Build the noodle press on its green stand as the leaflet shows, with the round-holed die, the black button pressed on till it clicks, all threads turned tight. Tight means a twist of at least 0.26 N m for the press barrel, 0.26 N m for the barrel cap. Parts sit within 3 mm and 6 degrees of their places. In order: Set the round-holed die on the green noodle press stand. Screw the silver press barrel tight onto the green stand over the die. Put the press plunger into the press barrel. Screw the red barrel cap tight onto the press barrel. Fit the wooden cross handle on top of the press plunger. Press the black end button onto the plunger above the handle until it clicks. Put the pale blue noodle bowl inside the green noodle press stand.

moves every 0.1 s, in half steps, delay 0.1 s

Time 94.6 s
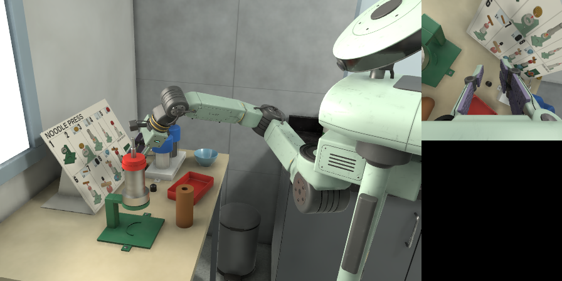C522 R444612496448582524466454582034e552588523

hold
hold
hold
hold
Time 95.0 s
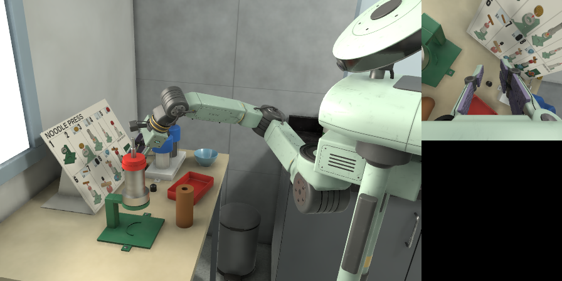C522 R444612496448582524466454582034e552588523

hold
R496508514501496498500
R491520530505490496500
R484534553510482487500
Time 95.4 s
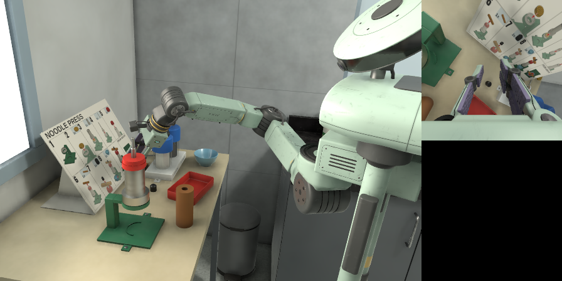C522 R443613498448582524464454581034e552588523

R481542570517474480500
R478548583523462474500
R477554591526452469500
R476558593522448464500
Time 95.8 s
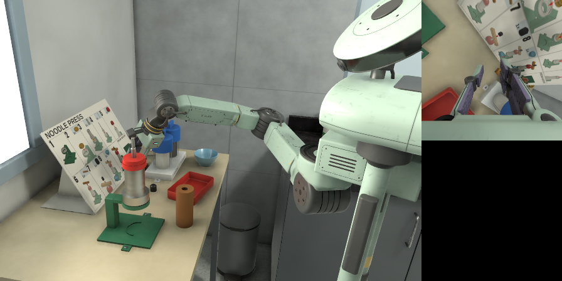C522 R439623513456587524440452564034e551590523

R478558587512448461500
R482552573499454455500
R485546559487462452500
R487540548482468456500
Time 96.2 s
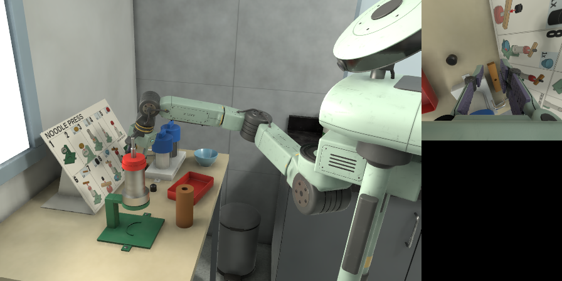C522 R435633528473595518413468538034e541591520

R489538542485476467500
R491534539487480476500
R492528528490484485500
R495522520496490491500
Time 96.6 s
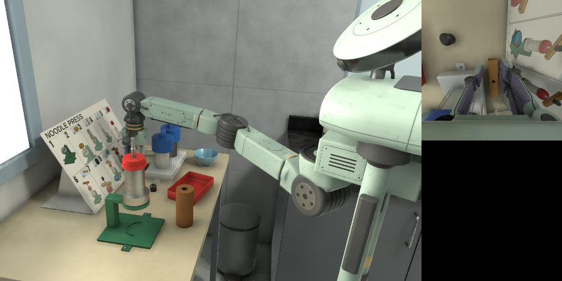C522 R433642539498600500402498520034e520593509

R498512511
R498504503
R499500502502500501500
hold
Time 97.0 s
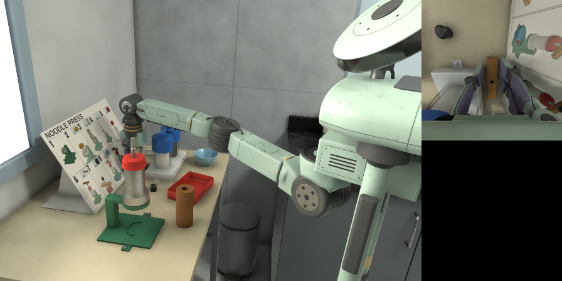C522 R432644541501600500402501517034e513594504

R500502500
R500512500
R500524500
R499532502
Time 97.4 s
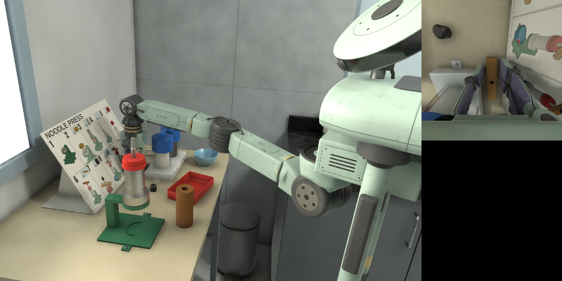C522 R432645541500600500401500517034e514594504

R499534502
R500528500
R501520498
R500510500
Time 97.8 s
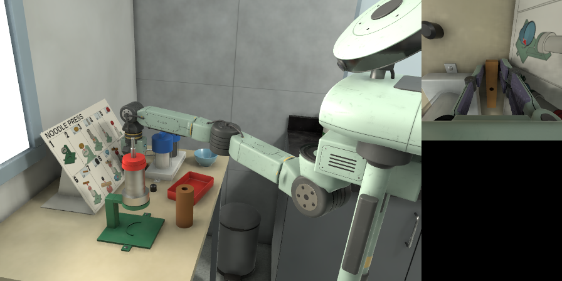C522 R432652541500600500401500517034e514597505

hold
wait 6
R499500502500500500481
hold
R500500500
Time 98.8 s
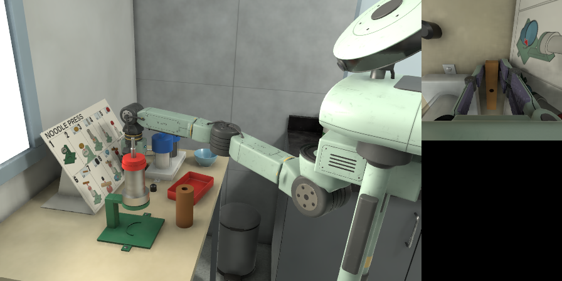C522 R432653541500600500402500517034e514598505

hold
hold
hold
hold
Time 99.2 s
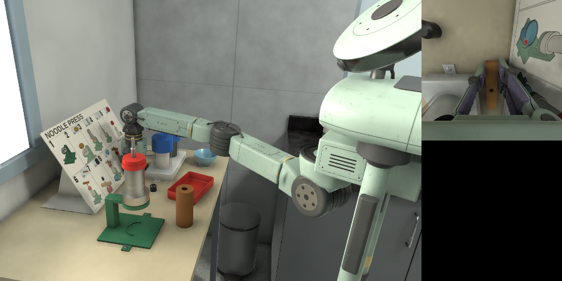C522 R432653541500600500401500517024e514598505

hold
R500490500
R501472498
R499450483
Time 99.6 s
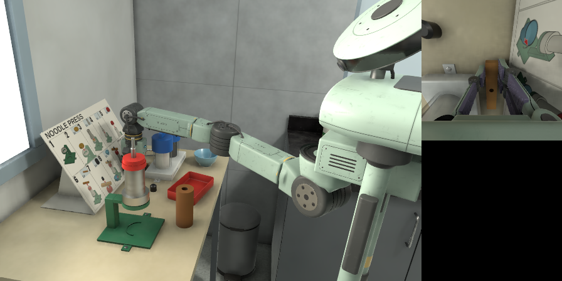C522 R432652541500600500402500517023e514598505

R499430460
R497416440
R497410428
R495406420
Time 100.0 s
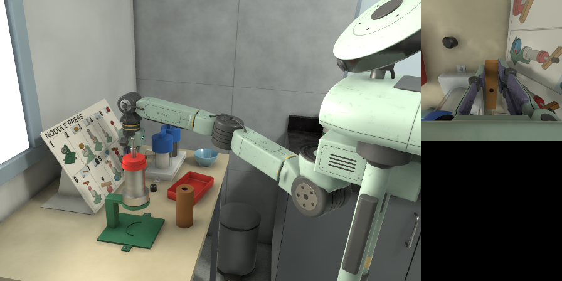C522 R432639534500600501402500517023e517591506

R495406420
R493406419
R494408417
R496408414
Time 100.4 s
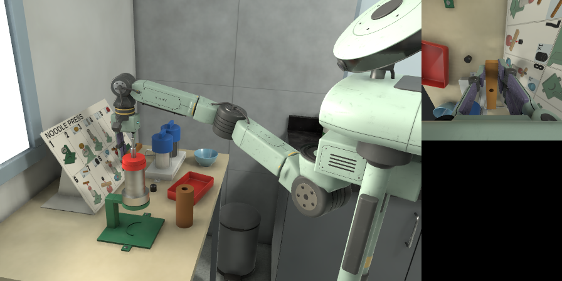C522 R430619518500600500402500517023e517581504

R498410415
R500412416
R503412410
R507416411
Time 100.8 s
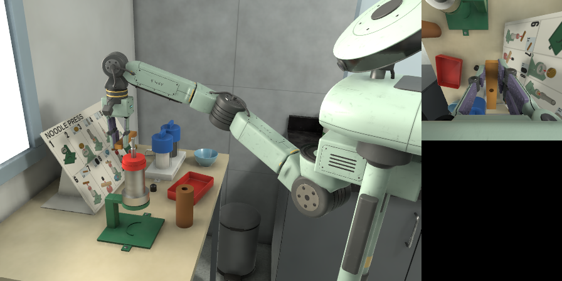C522 R430600499500600500401500517023e514571497

R511420408
R516424404e498452461
R523432400e507446465
R533440396e515448472
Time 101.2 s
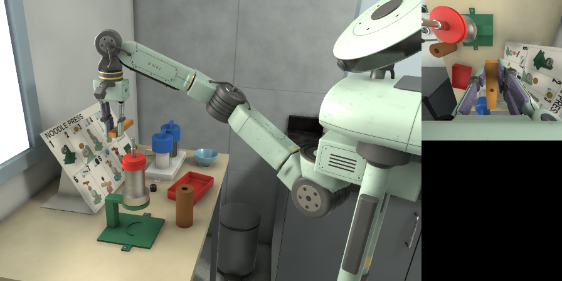C522 R432583480500600500402500517023e513562489

R542454397e518460483
R547472402
R553490413
R547504435
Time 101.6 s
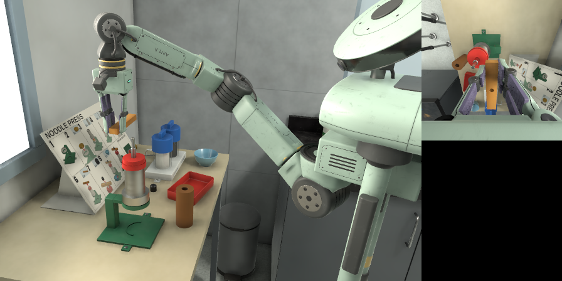C522 R440573458500600501402499517023e516553485

R533512461
R518512483
R506508494
R501502498
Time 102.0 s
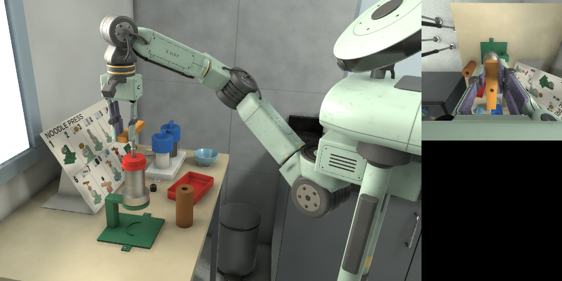C522 R448575449500600500401500517023e519552488

hold
hold
R501502503
R501506503500498500500
R499510502
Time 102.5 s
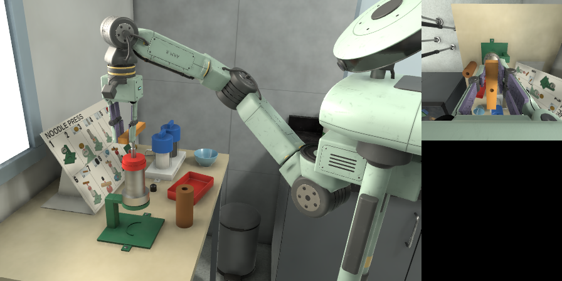C522 R448575448500600500401500517023e520552488

R500512500
R500512500
R500512500
R500512500
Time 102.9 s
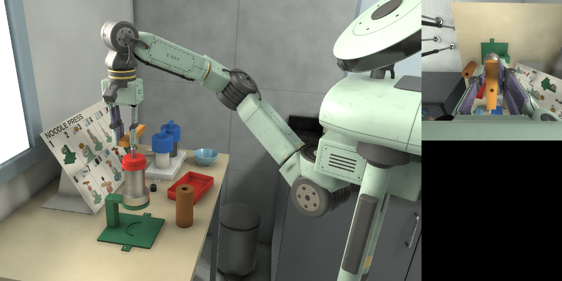C522 R448577449500600500401500516023e520553489

R500512500
R500512500
R500512500
R500510500
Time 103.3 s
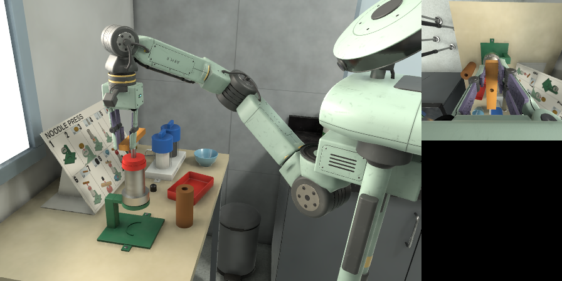C522 R448580449500600500401500516023e520554490

R500510500
R500510500
R500512500
R500512500
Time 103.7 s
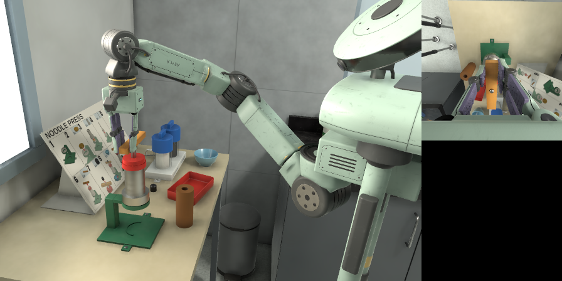C522 R448582448500600500401500516023e520555491

R500510500
R500506500
hold
hold
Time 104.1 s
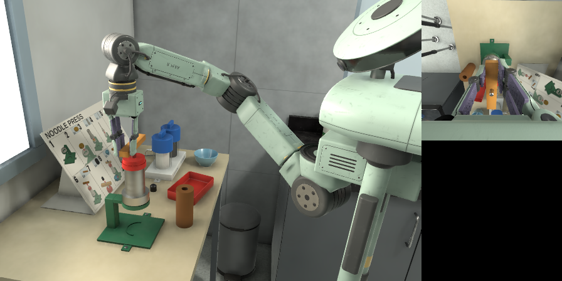C522 R448584449500600500401500516023e520556492

hold
R500500500500500500515
hold
hold
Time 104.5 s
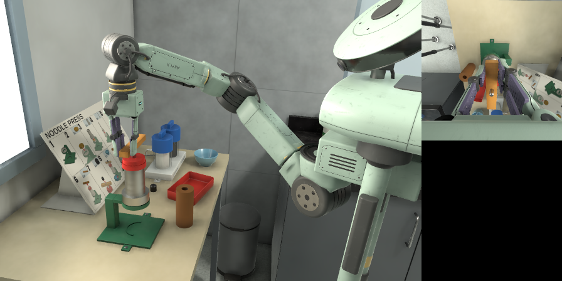C522 R448584449500600500401500516027e520556492

hold
hold
hold
R500490500500500500508
R500472500
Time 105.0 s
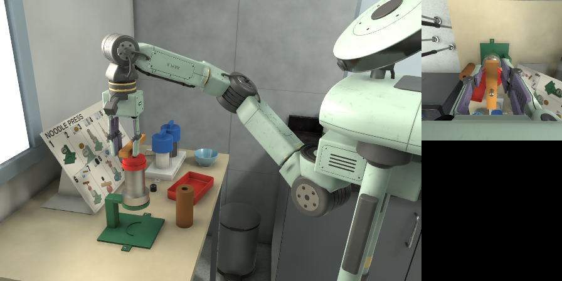C522 R448584449500600500401500516038e520556492

R502452508501504503500
R507436527501510503500
R511436558503522511500e533480511
R515452591504534524500e563490543
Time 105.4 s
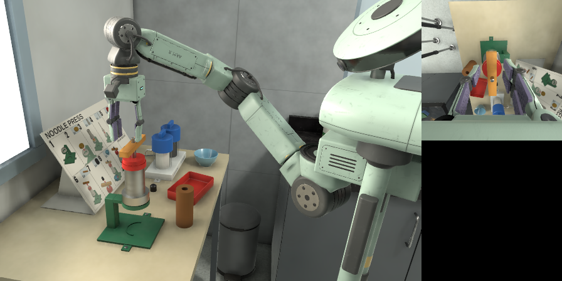C522 R449573452498600500402498521046e521552490

R518472609504544535500e590500568
R519486619505552545500e597522582
R518504614506556548500e599538579
R514524609505558550500e601546573
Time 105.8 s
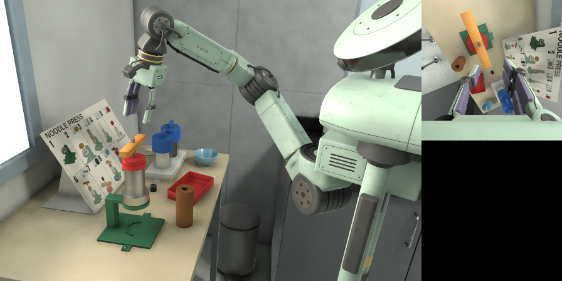C522 R453568475472596509419472552046e537553502

R510546595501558545500e582564566
R509566585494558541500e567576559
R504586575485560533500e556572546
R502600567477562526500e545562534
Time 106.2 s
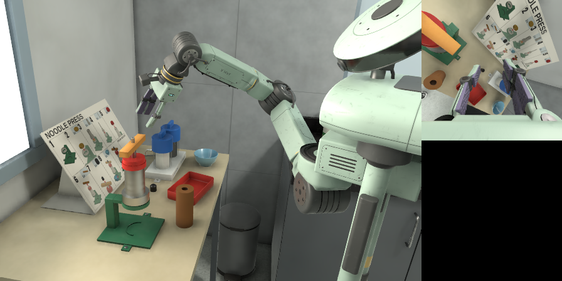C522 R455579495450583525460453579046e555566517

R500606554471562520500e527558525
R498610546468560514500
R496614545468560511500e514546515
R496614545469558512500e512542512
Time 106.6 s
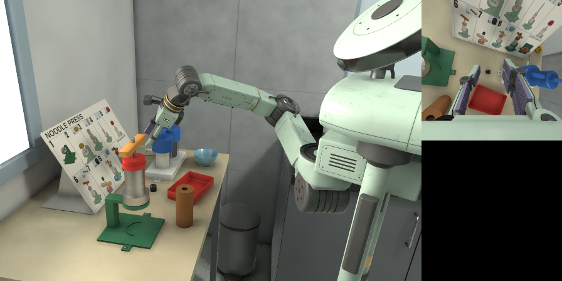C522 R454602506452583529506470595046e562579523

R497612543472554511500
R496610542473548509500
R497606540478542510500
R499598532483534509500
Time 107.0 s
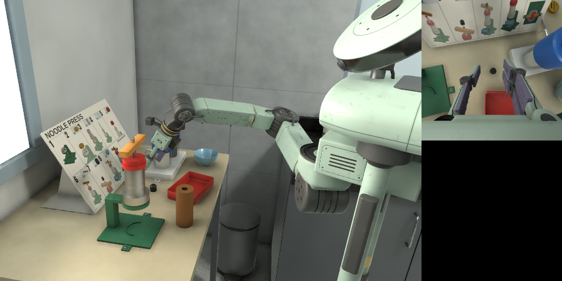C522 R453626516457585530543491590046e564590525

R501578522487524506500
R501550510492514505500
R500530504
R500512500500502500500
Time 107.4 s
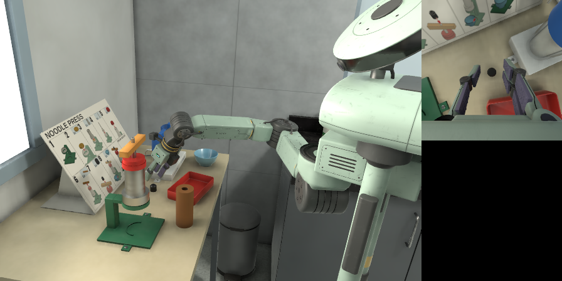C522 R453640519458586529557500582046e565600526

hold
hold
hold
R500522500
R500544500
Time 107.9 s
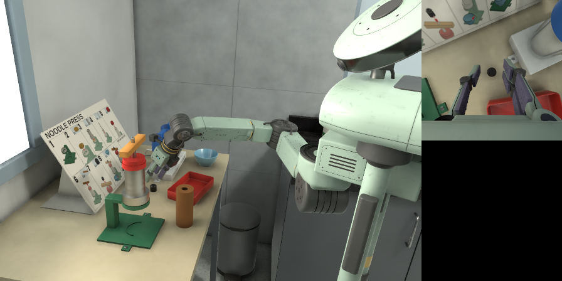C522 R453641519458586530557500582046e565601527

R499550502
R500536500
R500520500
hold
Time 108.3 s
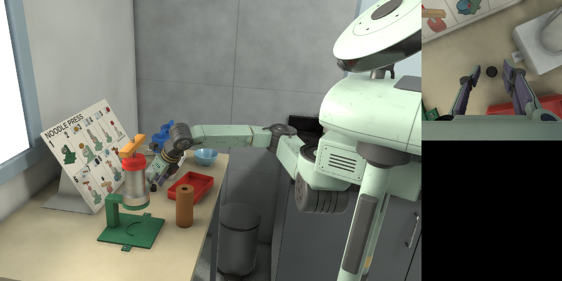C522 R453650520458586530557500582046e565605527

hold
hold
R500500500500500500466
hold
hold
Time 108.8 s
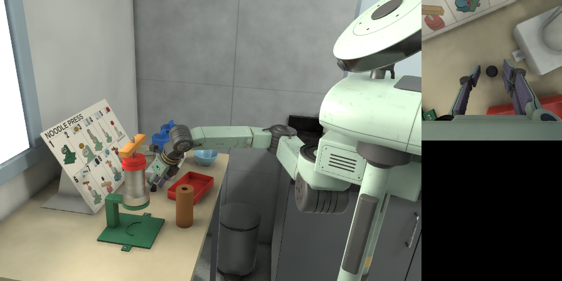C522 R453651520458586530557500582045e566606527

hold
hold
hold
hold
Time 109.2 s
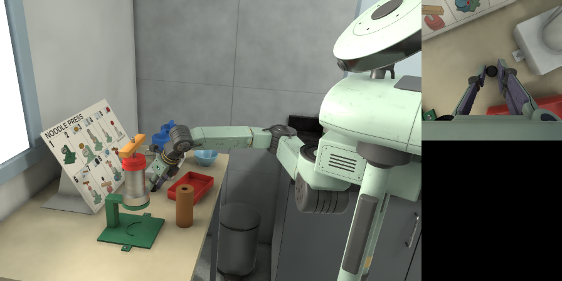C522 R453651520458586530557500582023e566606527

hold
hold
hold
R500488500
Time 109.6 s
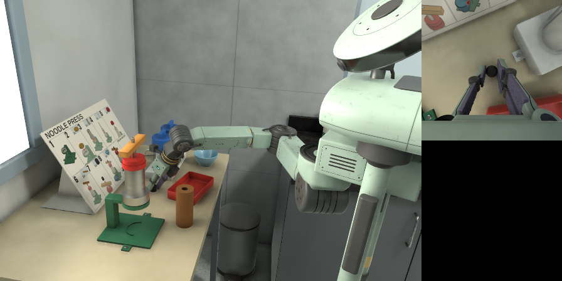C522 R453651520458586530557500582023e566606527

R500470500
R499442495500498500500
R497416486500494500500
R494398475498490499500
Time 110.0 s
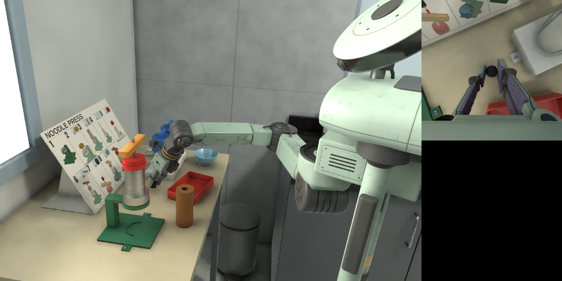C522 R453644519458586529557500582023e565602527

R490388466498488499500
R485382458500486500500
R481384454500486500500
R481388451500484500500
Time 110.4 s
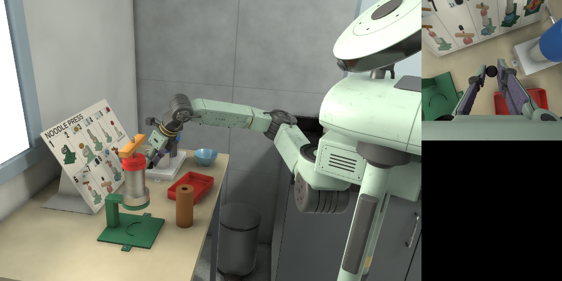C522 R451621512455586525550500587023e562590525

R477386449500482500500e460446481
R478388444500482500500e455450478
R479390438500482500500
R484398430502484501500
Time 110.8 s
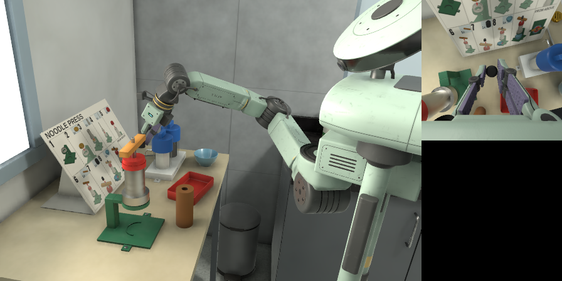C522 R447597501453586519539500592023e553579521

R490404419502484501500
R500420407500484500500
R510438394500484500500
R520460390499486502500
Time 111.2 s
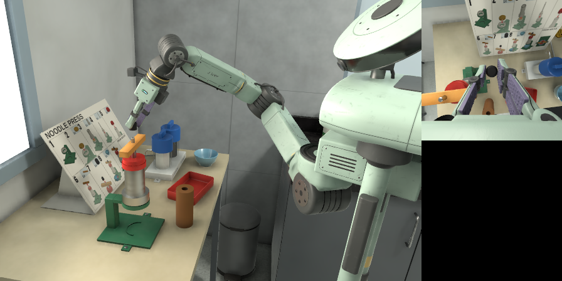C522 R445577485451586514527500596023e545567514

R525480396500490500500
R524496418498494499500
R517504445498496499500
R510506471
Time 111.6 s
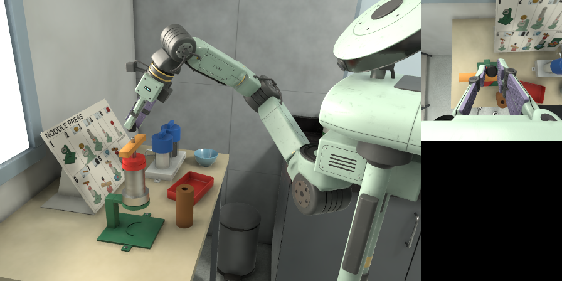C522 R450572464450586511520499598023e542561509

R505504489e493508500
Re495508501
hold
hold
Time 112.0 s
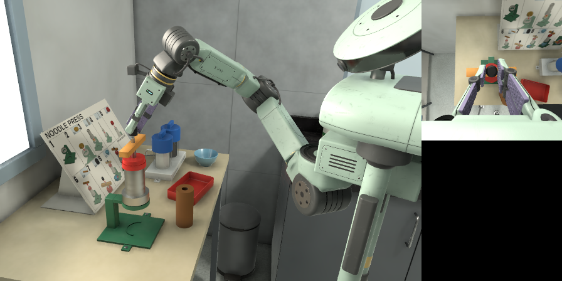C522 R451573460450586510519500598023e540561509

R498502499
R498508499
R498512499
R500512500
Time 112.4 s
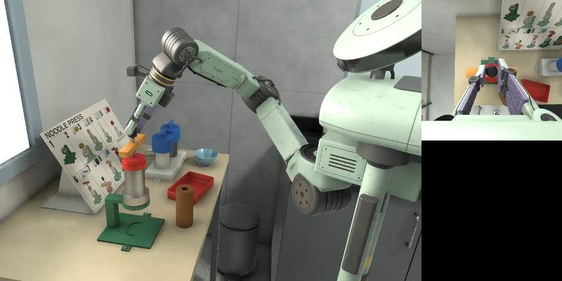C522 R451574460450586510519500598023e540562509

R500512500
R500512500
R500512500
R500512500
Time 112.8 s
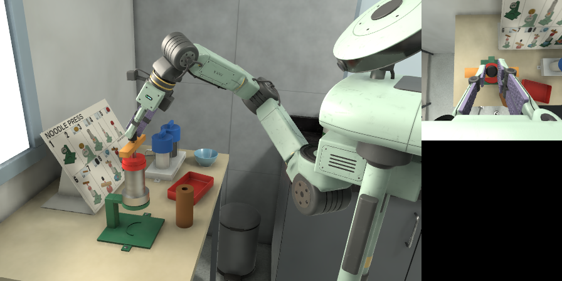C522 R451576460450586510519500598023e540563510

R500512500
R500512500
R502512501
R499514502
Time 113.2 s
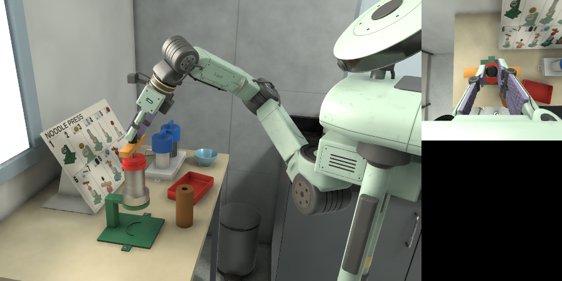C522 R451578460449586510519500598023e541564511

R499516502
R497516501
hold
R497512501
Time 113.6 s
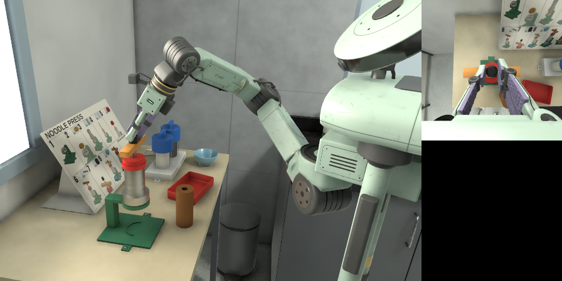C522 R451578460449585510519500598023e541564511

R497508501
R497506501
R499502502
hold
